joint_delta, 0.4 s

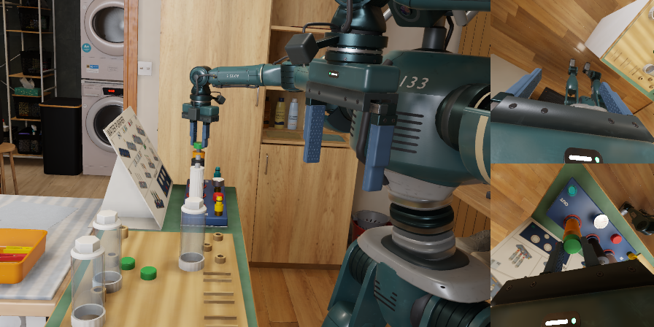R joints 85 107 -93 62 -85 84 -79, 176 -755 179, 0 0 -100, -56 83 0, 33. L joints 140 50 -115 116 123 -90 59, 362 207 374, 0 0 -100, 0 -100 0, 110. Torso joints 478. Base. Camera 713 658 515, -43 -87 -25, -90 43 7

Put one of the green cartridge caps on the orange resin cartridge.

R497497477497513477498495 B500500500
